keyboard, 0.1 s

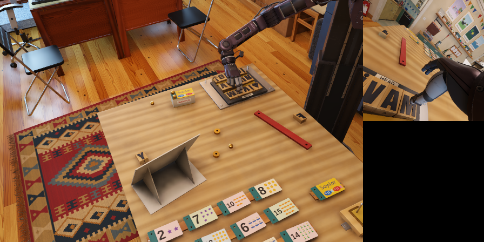R 193 922 1153, 6 95 -30, 20 -30 -93, 66, tips 12 0 105, 20 79 105, 6 79 105, -8 34 55, -18 33 50. Base. Camera 1005, -5 70 72, 100 7 0

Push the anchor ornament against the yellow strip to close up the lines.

> w1 B -24 -18 1.3
